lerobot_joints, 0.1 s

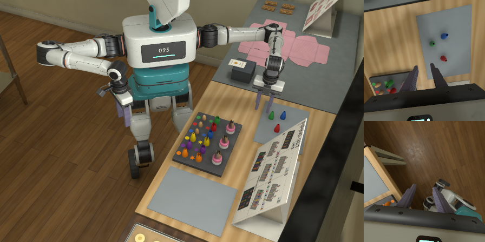R joints 124 52 -109 118 -68 88 132, 381 -220 175, 0 0 -100, -94 -34 0, 57. L joints 103 83 -95 110 94 -96 -8, 380 426 116, 1 -1 -100, 58 81 0, 42. Torso joints 294. Base. Camera 1446 -227 1223, -68 17 -71, 22 98 2
{"right_j1.pos": 123.9, "right_j2.pos": 52.4, "right_j3.pos": -109.3, "right_j4.pos": 117.9, "right_j5.pos": -68.3, "right_j6.pos": 88.3, "right_j7.pos": 132.1, "right_grip.pos": 45, "left_j1.pos": 102.6, "left_j2.pos": 83.3, "left_j3.pos": -94.9, "left_j4.pos": 110.5, "left_j5.pos": 94.2, "left_j6.pos": -96.1, "left_j7.pos": -8.4, "left_grip.pos": 32, "t1.pos": 293.6, "forward.pos": 0.0, "left.pos": 0.0, "turn_left.pos": 0.0}

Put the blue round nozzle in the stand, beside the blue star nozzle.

{"right_j1.pos": 123.9, "right_j2.pos": 52.3, "right_j3.pos": -109.3, "right_j4.pos": 117.9, "right_j5.pos": -68.3, "right_j6.pos": 88.3, "right_j7.pos": 132.1, "right_grip.pos": 45, "left_j1.pos": 101.6, "left_j2.pos": 87.4, "left_j3.pos": -93.7, "left_j4.pos": 105.1, "left_j5.pos": 92.4, "left_j6.pos": -97.2, "left_j7.pos": -17.9, "left_grip.pos": 32, "t1.pos": 293.6, "forward.pos": -0.2, "left.pos": 0.0, "turn_left.pos": 0.0}
